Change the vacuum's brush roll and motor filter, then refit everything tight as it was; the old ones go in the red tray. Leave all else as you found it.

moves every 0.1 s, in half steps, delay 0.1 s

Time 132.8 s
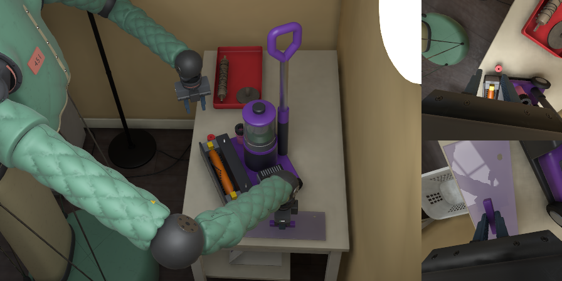C551 R524897491500600500510500600015e458771408 L458874590500600500598500520042e378828687

R466408516500534500500e497460474
R441438533500560500500
R426468541500574500500
R420490543500578502500
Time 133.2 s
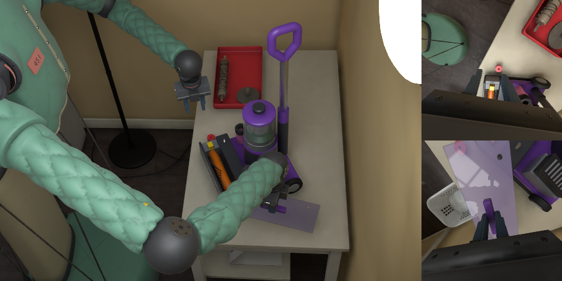C551 R514882497501600500548500588015e456765402 L458873590500600500598500520042e378828687

R419498546500582502500e493532505
R419498552500580500500e495534511
R419498570500568500500e503540526
R424498589500554500500e513542545
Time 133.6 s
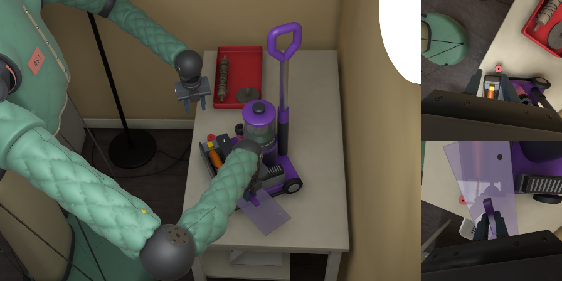C551 R496882509500600500588500548015e454772403 L458873590500600500598500520042e378828687

R436498606500532500500e524542566
R448498613500514500500e531538579
R458498607e531532581
R465498595e527528575
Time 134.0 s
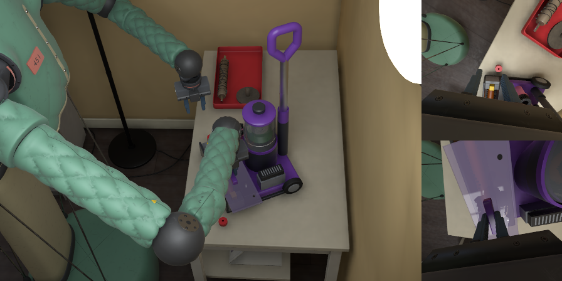C551 R484883533500600499594500533015e460780418 L458874590500600500598500520042e378828687

R473504563502500500500e517524556
R484512532
R493510509
hold
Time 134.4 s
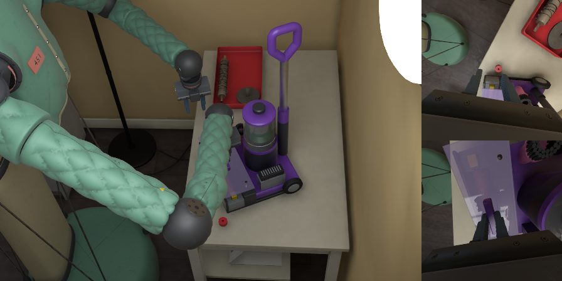C551 R481885542500600500594500533015e462784426 L458873590500600500598500520042e378828687

hold
hold
hold
R498498500
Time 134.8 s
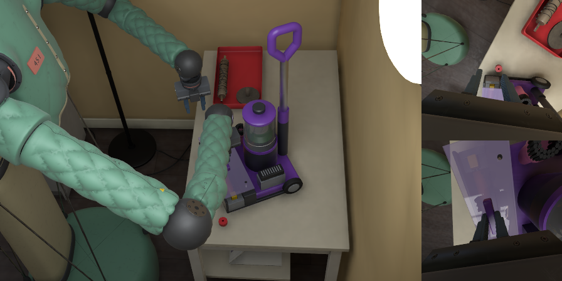C551 R481885542500600500594500533015e462784426 L458874590500600500598500520042e378828687

R498502498
R498506498
R500508498
R498508498
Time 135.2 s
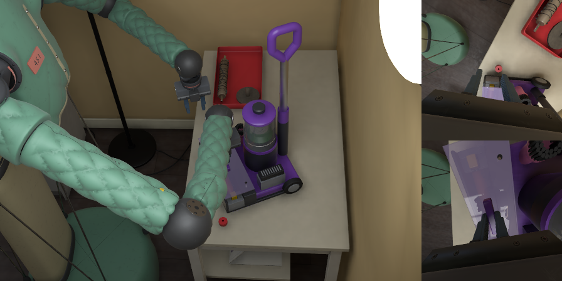C551 R481887542500600500594500533015e462785426 L458874590500600500598500520042e378828687

R498508498
R498508498
R498508498
R498508498
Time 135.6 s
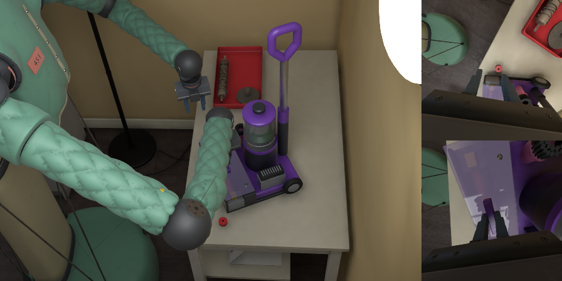C551 R481889542500600500594500533015e461786427 L458874590500600500598500520042e378828687

R498508498
R498506498
R498502498
hold
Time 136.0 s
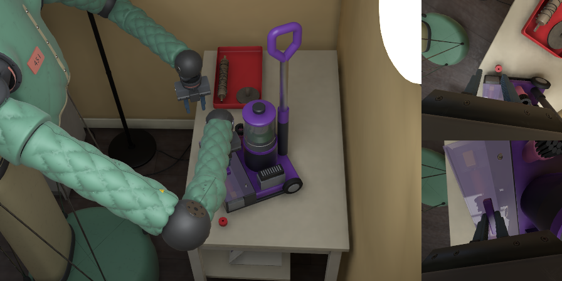C551 R481891542500600500594500533015e461787427 L458873590500600500598500520042e378828687

hold
R498500498500500500510
R498498498500500500521
hold
hold
